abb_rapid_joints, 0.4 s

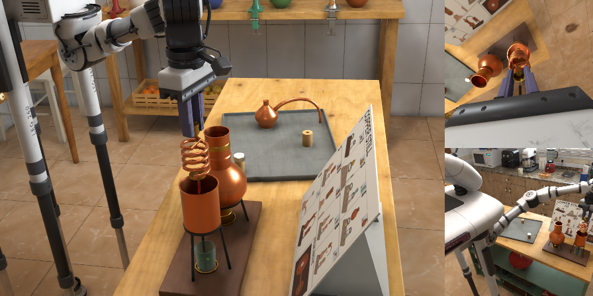R joints 11 112 89 51 73 104 -55, 738 -401 1167, 0 -1 -100, -18 -98 1, 22. Torso joints 679. Base. Camera 1115 -1192 1592, -33 81 -48, 94 34 -6
MoveAbsJ [11.3,111.7,88.9,51.4,73.2,103.9,-54.8], vmax, fine, tool0;
g_MoveTo 21.7;
Set_torso [678.6];
Set_base [0.0,0.0,0.0];

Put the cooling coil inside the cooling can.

MoveAbsJ [7.6,106.5,90.6,60.2,75.1,97.3,-58.6], vmax, fine, tool0;
g_MoveTo 12.8;
Set_base [-0.1,-0.1,0.0];
